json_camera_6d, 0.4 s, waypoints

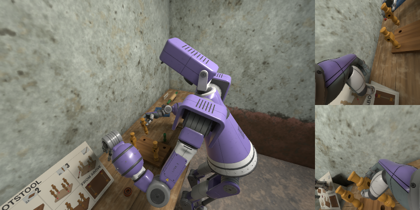R -103 141 1079, -46 69 -55, -86 -21 46, 27, tips 15 23 124, 24 64 126, 6 65 125, -10 43 56. L -274 281 795, -26 89 39, 35 46 -82, 41, tips 15 -19 124, 23 -75 125, 7 -75 125, -10 -40 66. Base. Camera 1583, -4 -87 -50
{"right": {"position": [-0.103, 0.141, 1.079], "rotation": [-0.202, -0.689, -0.696, -0.863, -0.211, 0.459], "gripper": 0.027, "thumb": [0.015, 0.023, 0.124], "index": [0.024, 0.064, 0.126], "middle": [0.006, 0.065, 0.125], "ring": [-0.010, 0.043, 0.056]}, "left": {"position": [-0.274, 0.281, 0.795], "rotation": [0.901, 0.073, 0.427, 0.350, 0.458, -0.817], "gripper": 0.041, "thumb": [0.015, -0.019, 0.124], "index": [0.023, -0.075, 0.125], "middle": [0.007, -0.075, 0.125], "ring": [-0.010, -0.040, 0.066]}, "base": [0.000, 0.000, 0.000]}

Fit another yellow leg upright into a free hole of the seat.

{"right": {"position": [-0.108, 0.153, 1.061], "rotation": [-0.092, -0.817, -0.569, -0.870, -0.212, 0.445], "gripper": 0.012, "thumb": [0.018, 0.046, 0.118], "index": [0.022, 0.051, 0.122], "middle": [0.006, 0.056, 0.121], "ring": [-0.010, 0.043, 0.056]}, "left": {"position": [-0.274, 0.281, 0.795], "rotation": [0.901, 0.073, 0.428, 0.350, 0.458, -0.817], "gripper": 0.041, "thumb": [0.015, -0.019, 0.124], "index": [0.023, -0.074, 0.125], "middle": [0.007, -0.075, 0.125], "ring": [-0.010, -0.040, 0.066]}, "base": [0.000, 0.000, 0.000]}
